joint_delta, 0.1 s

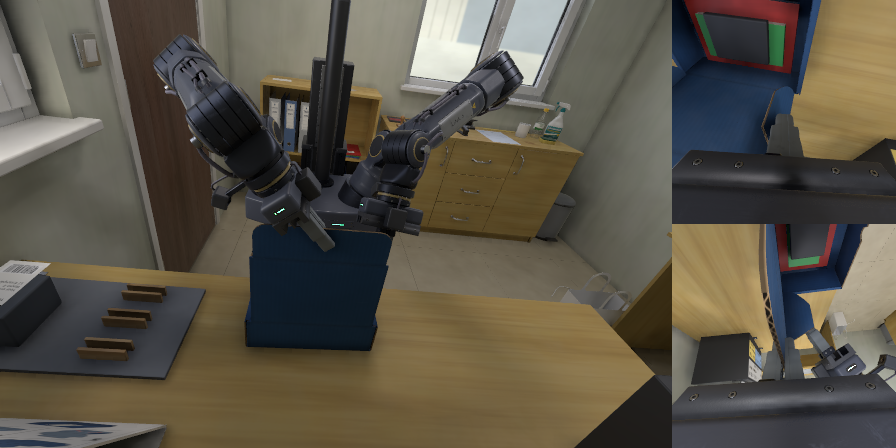R joints 2 50 33 57 -6 74 -69, 589 2 274, -4 64 -77, -100 -3 3, 2. L joints 17 33 44 104 -65 46 62, 535 109 187, 45 -12 -89, -2 99 -15, 0. Torso joints 484. Base. Camera 999 -25 560, -85 8 -53, 2 99 12

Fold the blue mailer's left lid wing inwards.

R500497499505500492504498 L446541488456480530524500 B500500500
